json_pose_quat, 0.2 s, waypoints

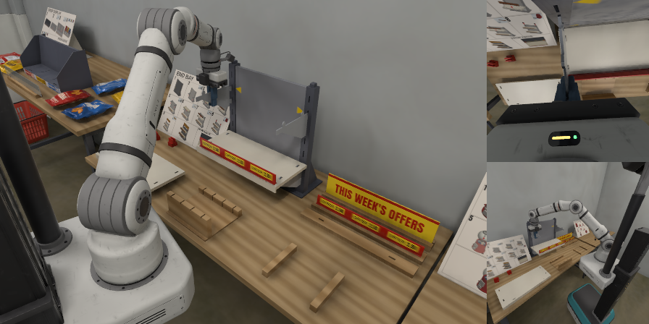R 532 473 295, 0 0 -100, 24 -97 0, 3. Base. Camera -27 -592 810, 46 71 -54, 84 -54 0
{"arm": {"position": [0.532, 0.473, 0.295], "rotation": [0.001, 0.993, 0.122, -0.001], "gripper": 0.003}, "base": [0.000, 0.000, 0.000]}

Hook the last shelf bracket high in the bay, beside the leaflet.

{"arm": {"position": [0.536, 0.475, 0.296], "rotation": [0.000, 0.993, 0.122, 0.000], "gripper": 0.000}}
